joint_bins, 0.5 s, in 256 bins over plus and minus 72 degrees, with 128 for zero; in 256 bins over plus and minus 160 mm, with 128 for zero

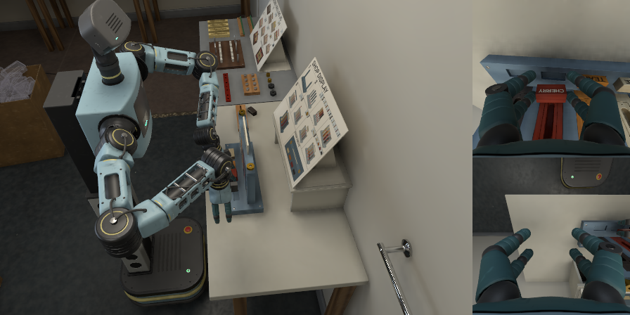R joints 53 87 -54 131 88 -90 -46, 352 -319 241, 0 0 -100, 0 100 0, 60, tips 19 -38 131, 19 38 131, -19 38 131, -19 -38 131. L joints 75 13 -112 105 45 -69 17, 389 -37 74, 35 -10 -93, 2 99 -10, 45, tips 18 31 131, 19 -30 131, -19 -31 131, -19 31 131. Torso joints 783. Base. Camera 369 -977 1180, 4 68 -73, 99 -10 -4

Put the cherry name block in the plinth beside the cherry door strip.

128 128 128 128 128 128 128 137 128 128 128 128 128 128 128 128 128 128 128 128 124 127 126 122 126 132 127 104 128 128 128 128 128 128 128 129 128 128 127 128 128 128 128 128
